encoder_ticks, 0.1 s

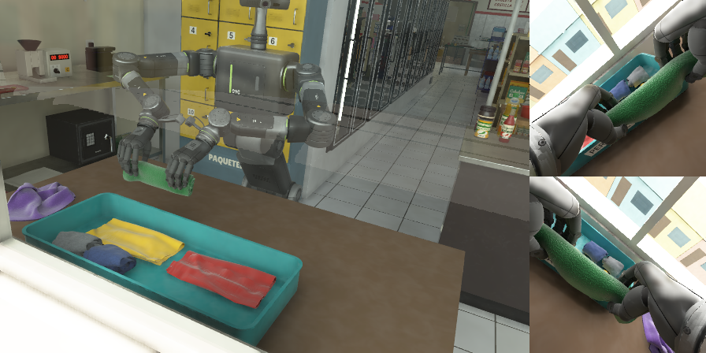R joints 88 32 -104 96 33 -53 82, 588 -74 952, 23 9 -97, 96 14 25, 22, tips 16 25 124, 21 62 126, 4 62 126, -13 56 122, -27 57 109. L joints 71 33 -81 97 29 -61 67, 585 75 953, 23 -9 -97, -96 14 -24, 25, tips 15 -26 124, 21 -66 125, 4 -65 125, -13 -61 122, -28 -62 109. Torso joints 333. Base. Camera 1503 783 1463, -84 -39 -38, -45 89 9
3050,2408,867,3143,2427,1449,2986,22,16,25,124,21,62,126,4,62,126,-13,56,122,-27,57,109,2859,2418,1127,3153,2379,1349,2815,25,15,-26,124,21,-66,125,4,-65,125,-13,-61,122,-28,-62,109,333,0,0,2048

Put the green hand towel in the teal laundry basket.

3050,2409,867,3144,2427,1449,2987,7,16,28,124,21,61,125,4,62,125,-13,56,122,-27,57,109,2859,2418,1127,3154,2379,1348,2816,23,15,-27,124,21,-64,125,4,-65,125,-13,-61,122,-28,-62,109,333,19,60,2049
